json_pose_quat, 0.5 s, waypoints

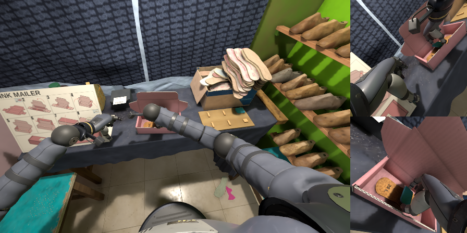R 588 -5 790, -2 -10 -99, 99 -16 0, 31, tips 15 16 124, 15 78 125, 7 45 63, -10 43 56, -22 42 51. L 540 211 847, 23 -14 -96, -84 46 -27, 61, tips 15 5 124, 15 -99 126, 6 -44 75, -10 -40 66, -21 -39 59. Base. Head -10 50. Camera 126 -13 1377, 63 -11 -77, -17 -98 0
{"right": {"position": [0.588, -0.005, 0.790], "rotation": [0.031, 0.759, 0.649, -0.040], "gripper": 0.031, "thumb": [0.015, 0.016, 0.124], "index": [0.015, 0.078, 0.125], "middle": [0.007, 0.045, 0.063], "ring": [-0.010, 0.043, 0.056], "little": [-0.022, 0.042, 0.051]}, "left": {"position": [0.540, 0.211, 0.847], "rotation": [0.067, -0.503, 0.853, -0.120], "gripper": 0.061, "thumb": [0.015, 0.005, 0.124], "index": [0.015, -0.099, 0.126], "middle": [0.006, -0.044, 0.075], "ring": [-0.010, -0.040, 0.066], "little": [-0.021, -0.039, 0.059]}, "base": [0.000, 0.000, 0.000], "head": [-0.176, 0.872]}

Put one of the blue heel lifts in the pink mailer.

{"right": {"position": [0.589, -0.006, 0.780], "rotation": [0.031, 0.759, 0.649, -0.039], "gripper": 0.017, "thumb": [0.015, 0.017, 0.124], "index": [0.015, 0.077, 0.125], "middle": [0.007, 0.045, 0.062], "little": [-0.021, 0.042, 0.051]}, "left": {"little": [-0.021, -0.039, 0.060]}}
